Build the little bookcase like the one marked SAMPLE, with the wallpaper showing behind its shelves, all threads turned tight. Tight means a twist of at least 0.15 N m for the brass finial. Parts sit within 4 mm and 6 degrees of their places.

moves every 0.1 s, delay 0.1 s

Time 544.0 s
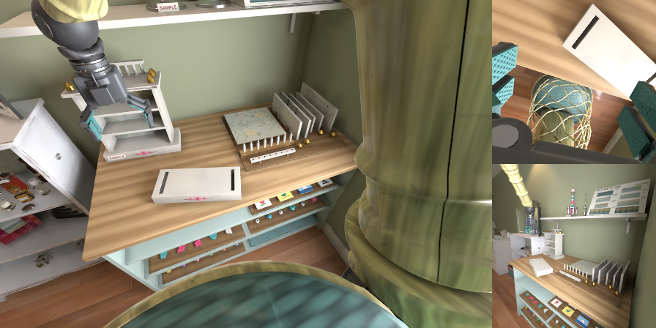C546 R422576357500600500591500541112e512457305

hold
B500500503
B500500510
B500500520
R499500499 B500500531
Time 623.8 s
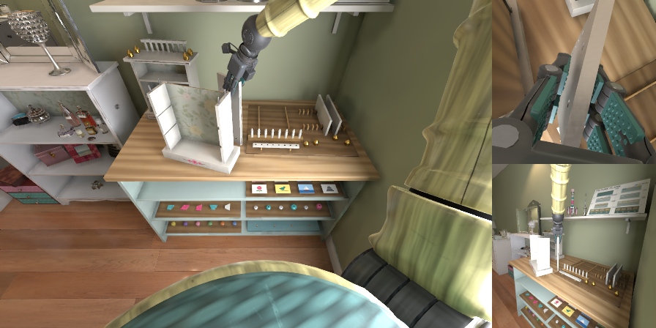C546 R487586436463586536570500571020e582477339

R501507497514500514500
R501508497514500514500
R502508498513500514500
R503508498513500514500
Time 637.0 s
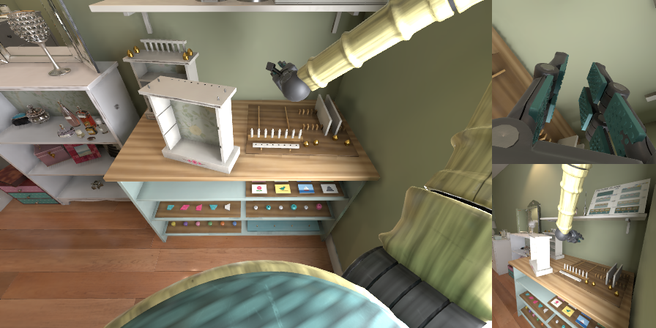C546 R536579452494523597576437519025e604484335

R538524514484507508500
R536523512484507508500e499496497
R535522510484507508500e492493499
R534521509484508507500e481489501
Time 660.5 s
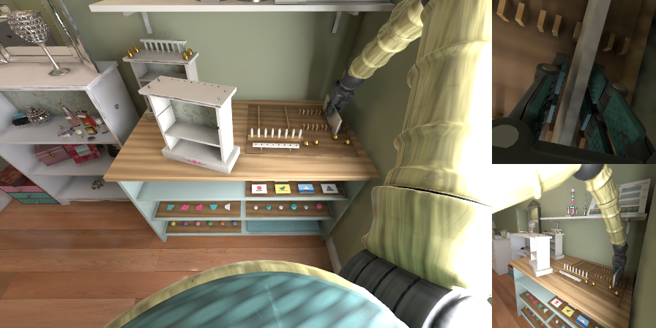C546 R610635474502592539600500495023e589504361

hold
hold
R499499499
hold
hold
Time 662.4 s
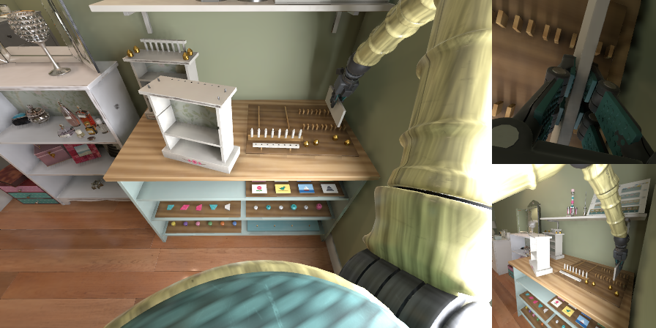C546 R610622474502592539600500495009e588498356

hold
hold
hold
hold
Re505500498
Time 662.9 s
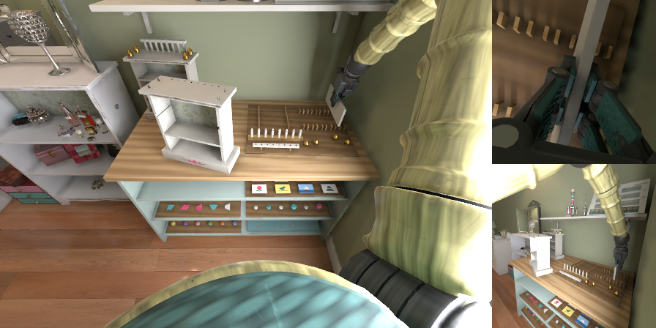C546 R610621474502592539600500495009e588497356

Re513501496
Re518503494
Re520504494
Re520505494
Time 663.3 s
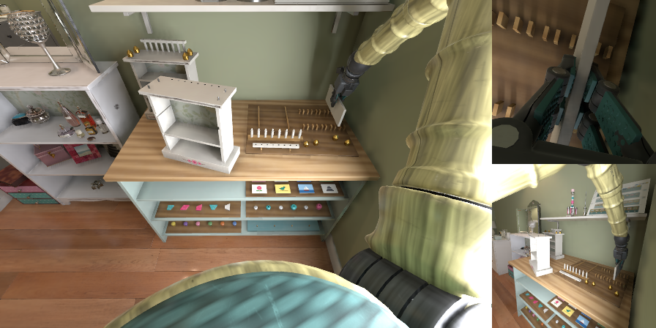C546 R610621474502592538600500495009e592498355

R498498500e520505493
R499498499e520506493
R497495497500499500500e512501494
R493491493498498499500e502495495
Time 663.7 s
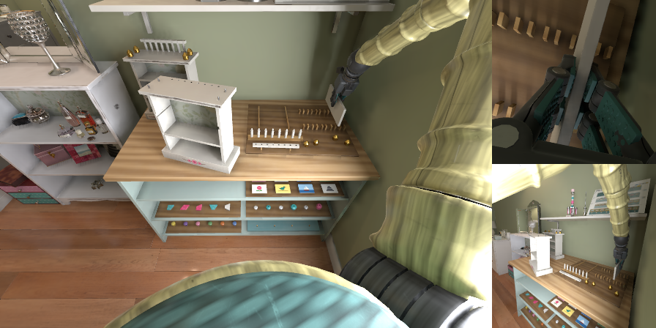C546 R610621474502592538600500495009e601500352

R483486486495497497500e490486495
R473484475491495495500e479478494
R467483466489494494500
R463482462488493493500
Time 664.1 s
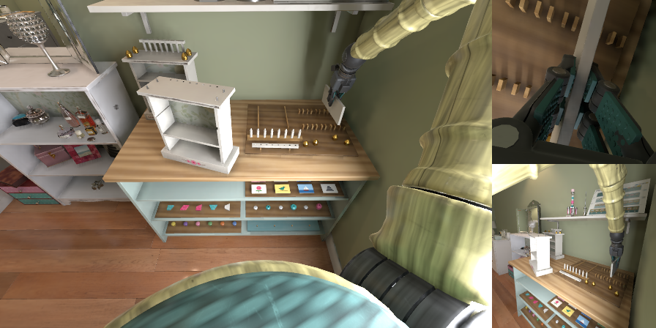C546 R601617465504595530600495501009e595495348

R462483460488493491500
R461485459488493490500
R463486459488494490500
R467487459489494489500
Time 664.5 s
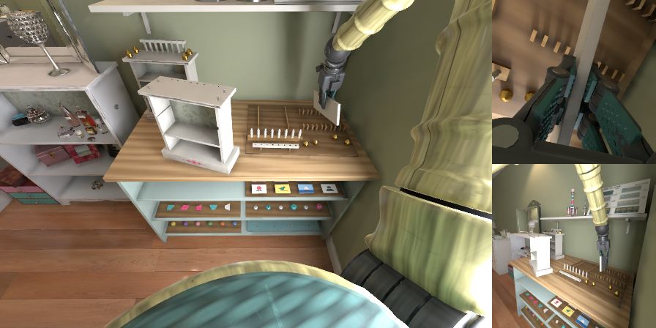C546 R586610449515598515598483513009e580482345

R470489459490494489500e453479488
R468489458490494488500e451481486
R466487457491494486500e444482484
R465486457493494485500e439483481
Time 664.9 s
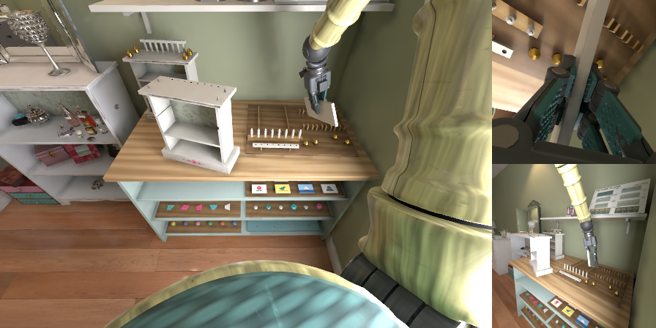C546 R572604432531595503592469525009e560472339

R466487458494494485500
R467488458494494485500
R467488458495493484500
R466488457497493484500
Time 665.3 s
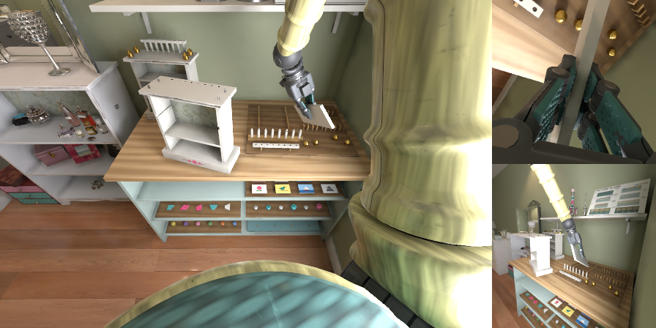C546 R560600416549587500582454535009e533465329

R466489457498493484500
R466490458499492484500e434502461
R466491459500492484500e449502462
R466491459501491484500e470498466
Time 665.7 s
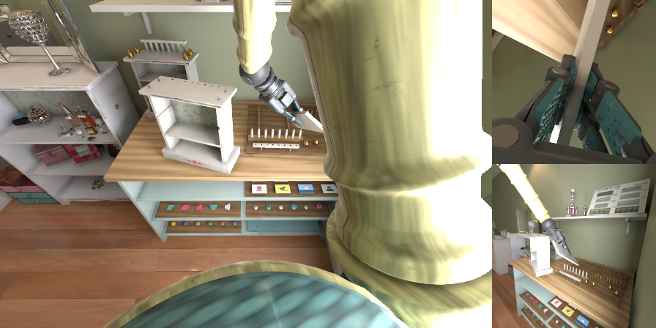C546 R543594396570571506561436546009e503464313

R466491460502491484500e485495471
R465492462503490485500e492495477
R464493464504489486500e497495482
R463493465505489486500e499496488
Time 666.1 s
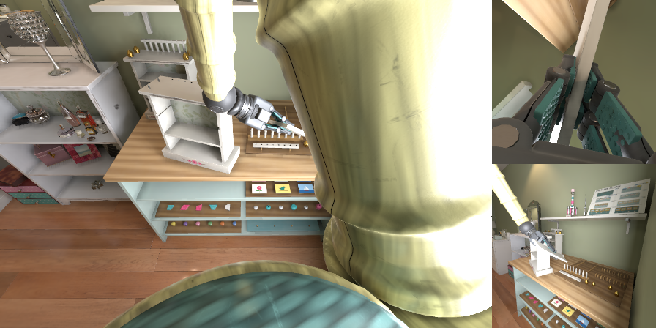C546 R528591379583552521537422550009e493462300

R462495466506488487500e501498495
R461497468506487489500e501500502
R460497471507487490500e501503509
R459498472507487490500e499507517
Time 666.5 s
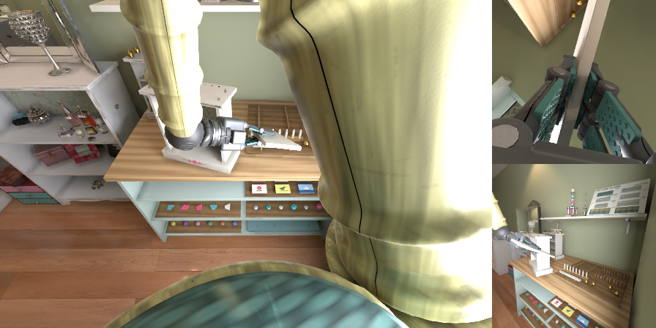C546 R511589365585534541512413547009e493461296

R458500475508486491500e496511524
R457502479508485493500e493515529
R455504482508484494500e490520534
R455505486508484495500e482523527
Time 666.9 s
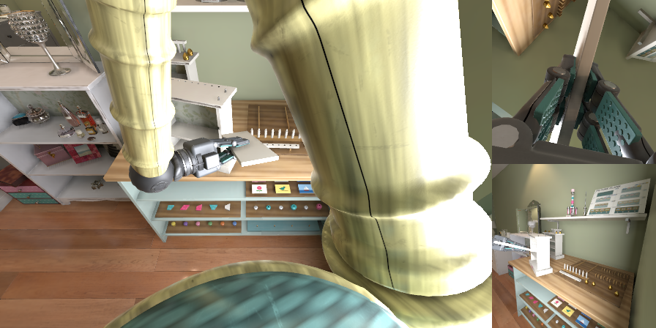C546 R492589354577518562492407537009e491465304

R455506490508484496500e478525523
R454507493509483497500e478527525
R454509499508483498500e479529524
R455511505508483499500e479528521
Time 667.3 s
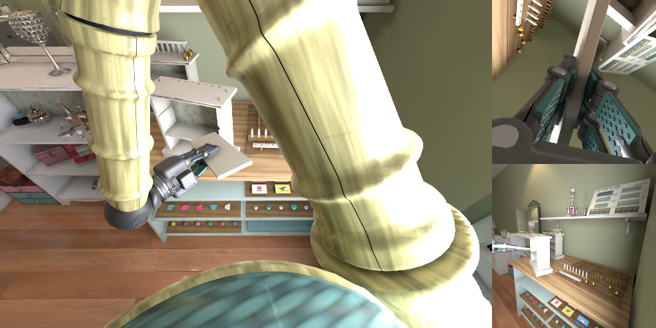C546 R473591350560505580479404521009e483475316

R457511509507482501500e480525514
R458511513507482502500e483522513
R461511518507482502500e486520511
R465512523506482503500e491518513
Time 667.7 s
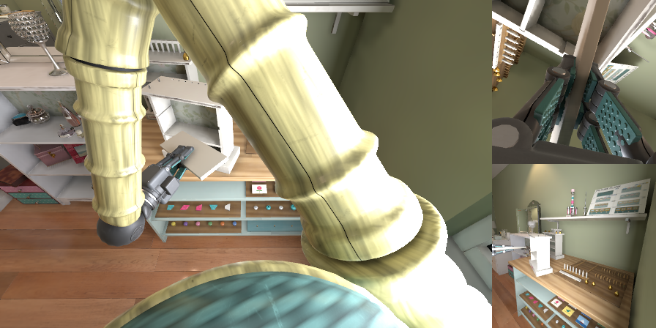C546 R454596355538496593477403505009e475486323

R470511527505481505500e494513511
R475509531505481506500e496508506
R481506533504482506500e500504505
R488504535503484506500e506501507
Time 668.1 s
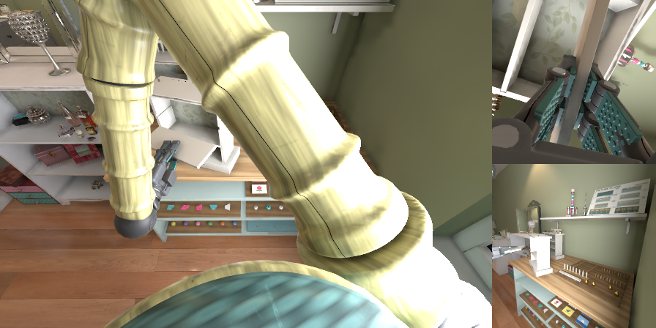C546 R442600367512489599485402491009e471492326

R495501531502486505500e508499508
R500500523501490504500e508498507
R502499513501494502500e506498505
R501499505e503500502
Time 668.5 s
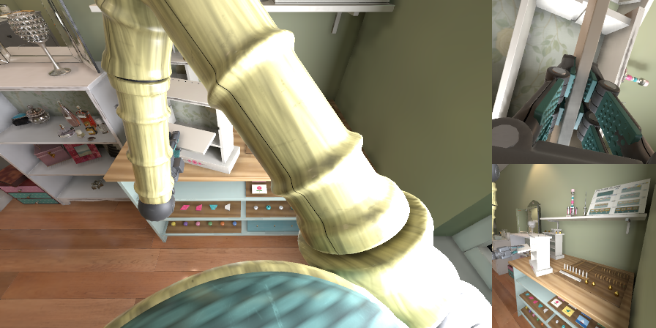C546 R440601379495487599494401486009e474492329

R500500502500500500500e501500500
hold
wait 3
R501499501
hold
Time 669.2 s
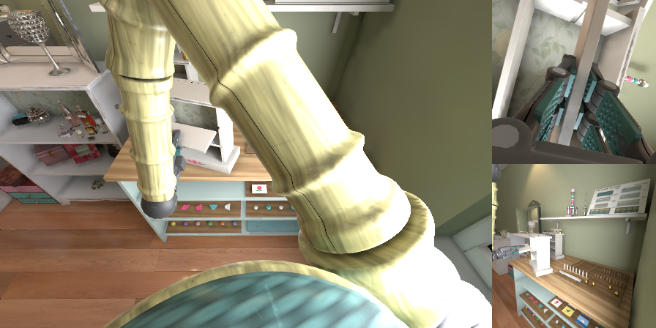C546 R440601380494487599494401486009e474492329

hold
hold
R501500504
R502500507
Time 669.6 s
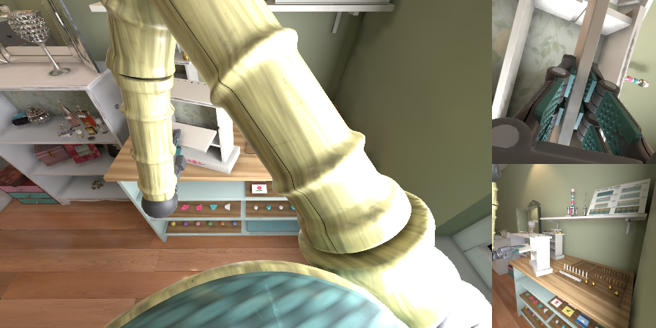C546 R440601380494487599494401486009e475492329

R502500508
R502499508500501500500
R502499508
R503500508
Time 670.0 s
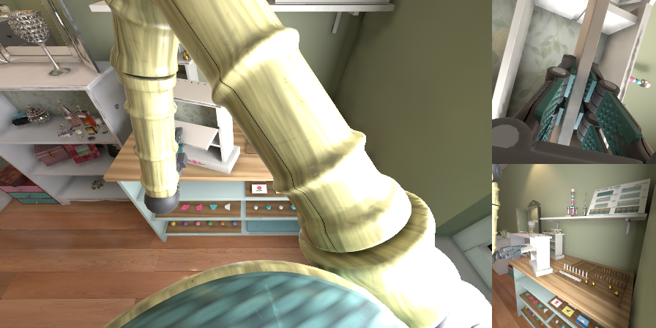C546 R441601383495487599494401486009e476492330

R501500506
R498501503499500499500
R497501501
R498501501500500499500
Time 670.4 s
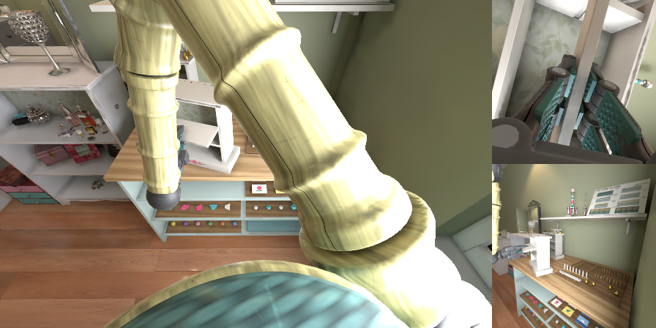C546 R442601386495487599493401487009e476492331

R500500502500498499500
R502500503
R503500502500498500500
R502502502500499501500
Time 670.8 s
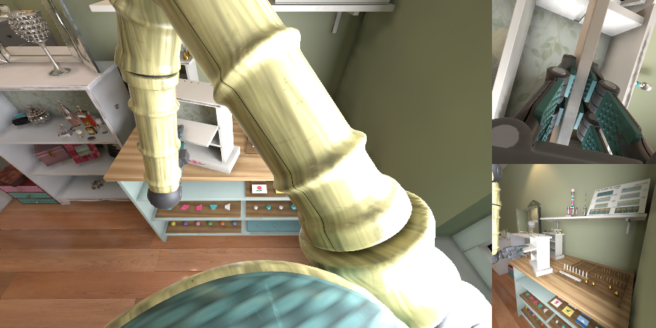C546 R441601387493487599493401486009e476492331

R502502502499499502500
R502500502497499502500
R503497504492500503500e524488509
R503494507488500504500e534482510
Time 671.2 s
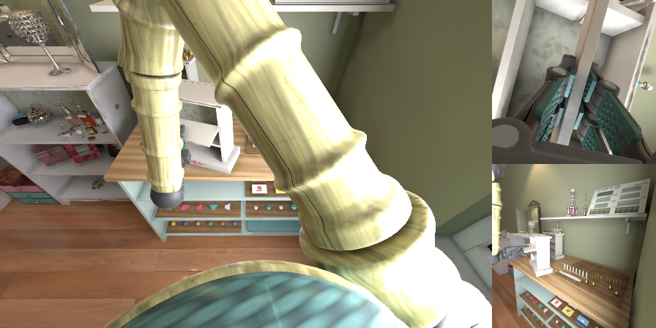C546 R442601387492488599495401487009e477492332

R503496506491500503500
hold
hold
hold
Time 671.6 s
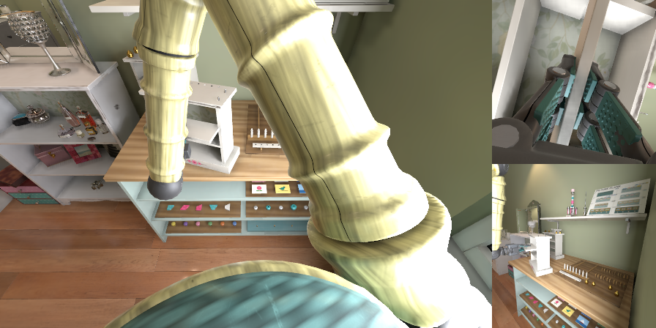C546 R443600389493499600499400499009e486487334

hold
hold
hold
hold
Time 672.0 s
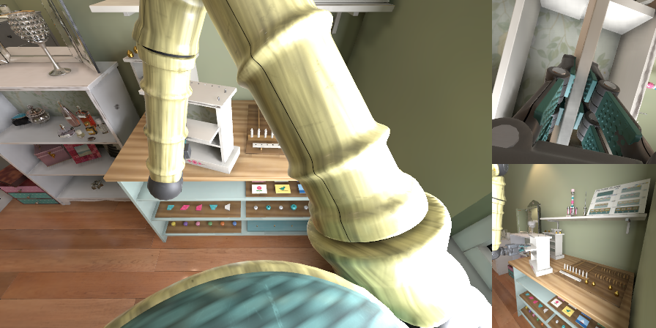C546 R443600389493498600499400498009e486487334

R502499505498500501500
R504498512497500501500
R507499519
R508499523
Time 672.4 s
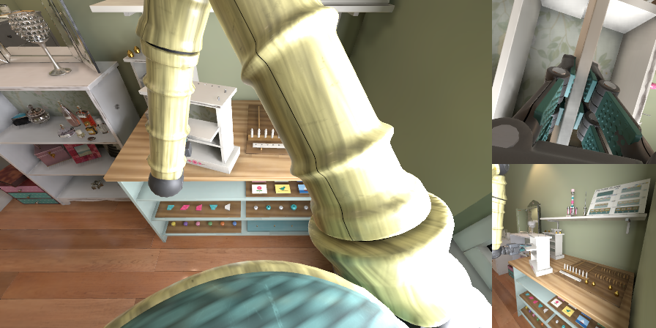C546 R444600391493500600499400500009e489486335

R507500524
R507500523
R506500518
R505500514e509501507
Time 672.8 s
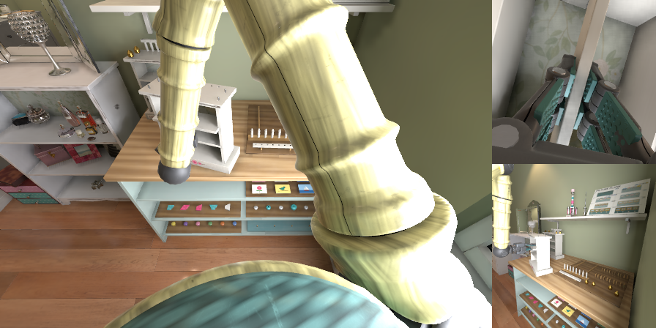C546 R447600402493501600499400501009e493486338

R503500510
R502500507
R501500504
hold
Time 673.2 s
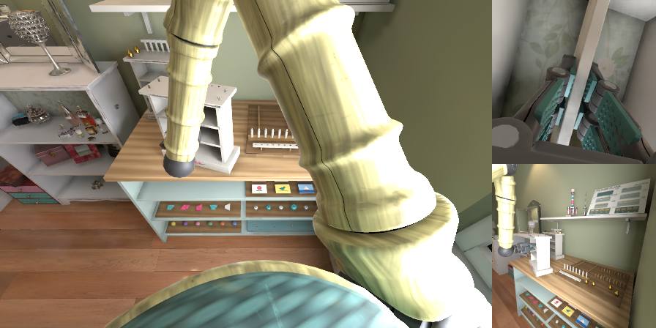C546 R449599406493501600500400501009e495486340

hold
hold
R500500500500500500514
hold
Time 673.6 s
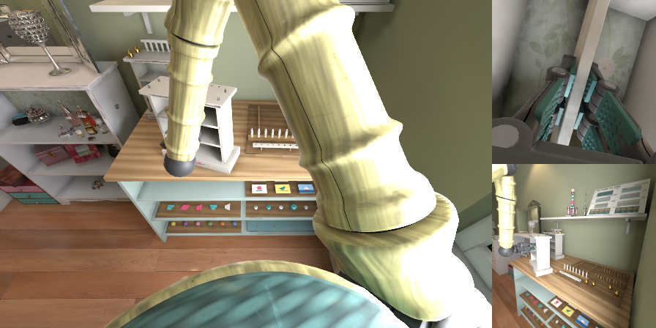C546 R449599407493501600500400501009e496486341

hold
hold
R498499494
R495500483
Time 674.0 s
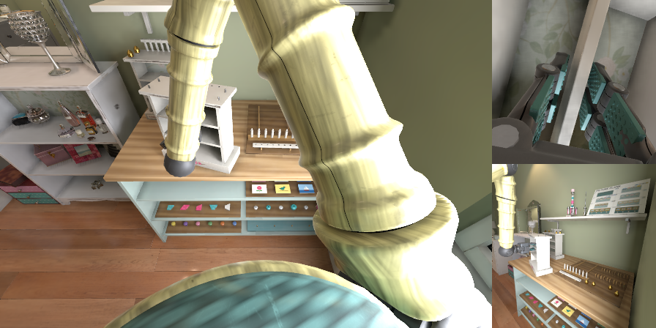C546 R449599407493501600500400501023e496486341

R491500473
R488499467
R490501469499499499500
R495503477498498497500e496497493
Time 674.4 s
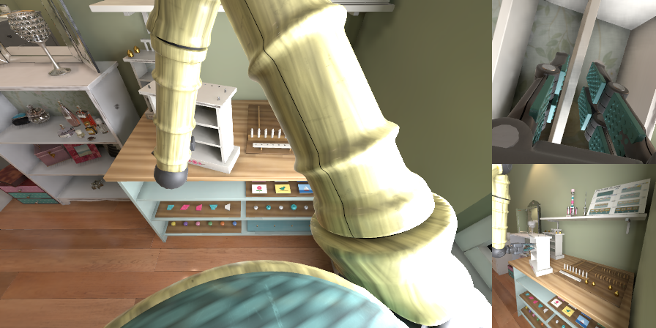C546 R445599395492501600499400501023e491486337

R502508482495497493500e502495495
R509514484491495488500e507491495
R514518483489494485512e511488495
R519521482487493482500
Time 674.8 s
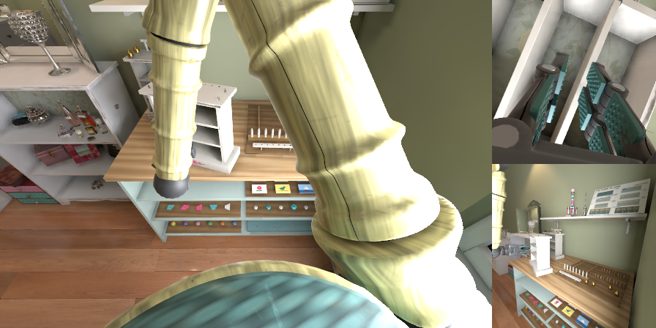C546 R447604386487512598486402510024e491483334

R524523482485493481500
R527522483485494480500
R528522484485495480500
R530521486484495479500
